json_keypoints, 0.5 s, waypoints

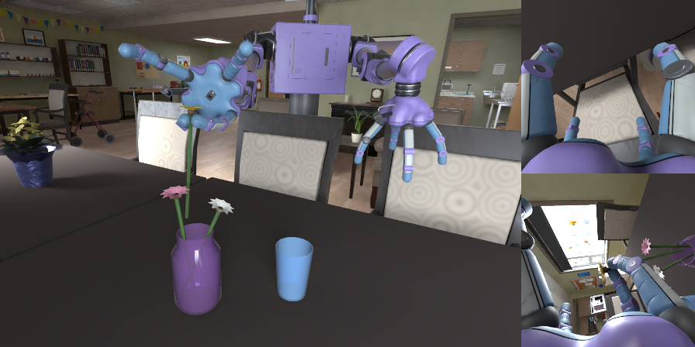R 996 -441 1117, 95 -24 -22, 3 74 -67, 136, tips 0 -141 158, 12 -1 179, -2 14 181, -140 0 160. L 746 101 968, -12 12 -99, -33 -94 -8, 195, tips 0 110 179, 110 0 179, 0 -110 179, -110 0 179. Camera 1517 -376 1177, -95 10 -31, 10 99 2
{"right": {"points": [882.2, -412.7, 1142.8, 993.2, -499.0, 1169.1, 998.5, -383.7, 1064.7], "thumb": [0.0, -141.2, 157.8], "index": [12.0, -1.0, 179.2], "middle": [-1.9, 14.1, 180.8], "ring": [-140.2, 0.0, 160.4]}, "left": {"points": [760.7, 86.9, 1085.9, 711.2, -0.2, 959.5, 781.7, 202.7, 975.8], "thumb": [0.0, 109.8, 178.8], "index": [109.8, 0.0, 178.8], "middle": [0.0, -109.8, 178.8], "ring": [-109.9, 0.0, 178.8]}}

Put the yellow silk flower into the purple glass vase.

{"right": {"points": [880.7, -412.8, 1043.3, 991.3, -495.6, 1059.8, 998.1, -383.7, 974.6], "thumb": [0.0, -142.0, 157.5], "index": [4.8, 4.1, 175.5], "middle": [3.7, 5.6, 176.5], "ring": [-140.2, 0.0, 160.3]}, "left": {"points": [760.7, 86.9, 1085.8, 711.2, -0.1, 959.4, 781.7, 202.8, 975.7]}}
